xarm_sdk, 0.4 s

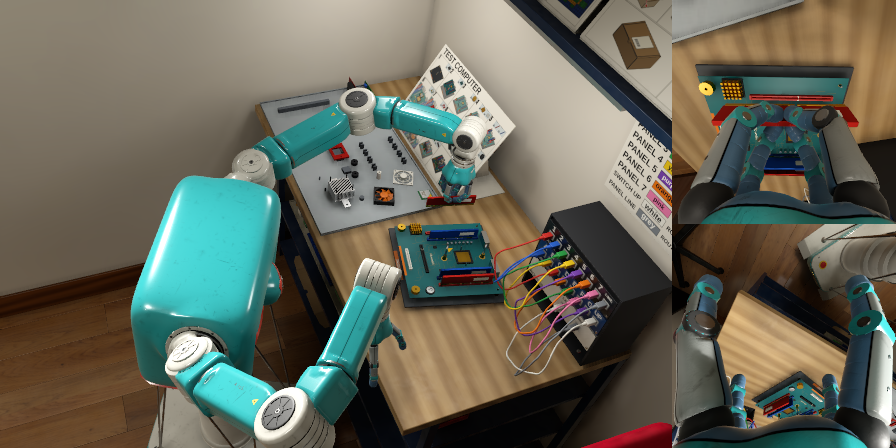R 367 -177 242, 0 -1 -100, -24 97 -1, 126, tips 0 -73 123, 72 0 123, 0 72 123, -72 0 123. L 569 376 147, -1 0 -100, 55 84 0, 6, tips 0 9 123, 9 0 122, 0 -10 123, -10 0 123. Base. Camera 312 -854 1326, -2 68 -73, 99 10 5
right.set_servo_cartesian([367.3, -176.7, 241.6, -179.7, 0.0, -166.3])
right.set_gripper_position(850)
right.move_thumb(0.0, -72.6, 123.2)
right.move_index(72.4, 0.0, 123.3)
right.move_middle(0.0, 72.4, 123.3)
right.move_ring(-72.4, 0.0, 123.3)
left.set_servo_cartesian([568.7, 375.8, 147.3, -179.7, -0.8, 146.8])
left.set_gripper_position(40)
left.move_thumb(0.0, 9.0, 122.7)
left.move_index(9.4, 0.0, 122.4)
left.move_middle(0.0, -10.3, 123.1)
left.move_ring(-10.5, 0.0, 122.8)
base.move(0.0, 0.0, 0.0)

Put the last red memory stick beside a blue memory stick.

right.set_servo_cartesian([367.2, -176.5, 241.5, -179.7, 0.0, -166.3])
right.move_ring(-72.3, 0.0, 123.3)
left.set_servo_cartesian([584.3, 349.7, 100.7, -179.7, -0.8, 145.8])
left.set_gripper_position(0)
left.move_thumb(0.0, -8.8, 111.3)
left.move_index(-14.2, 0.0, 105.8)
left.move_middle(0.0, 15.8, 105.4)
left.move_ring(14.0, 0.0, 105.7)
base.move(-0.2, 0.0, 0.0)
